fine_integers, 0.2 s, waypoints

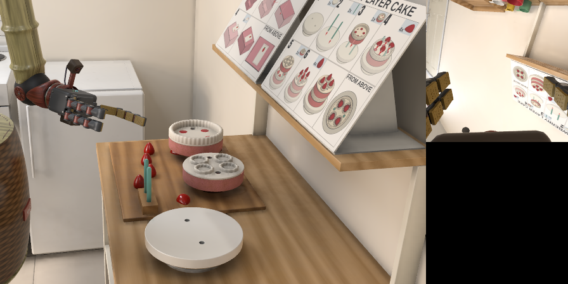R 425 -25 1200, 80 -59 -7, 55 78 -30, 132. Base. Camera 512 -1118 1611, 8 92 -38, 100 -7 4
42452,-2471,119982,2744,16673,-7151,13198,0,0,0

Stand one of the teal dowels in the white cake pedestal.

42455,-2423,119976,2758,16676,-7143,13199,-1570,3544,-1
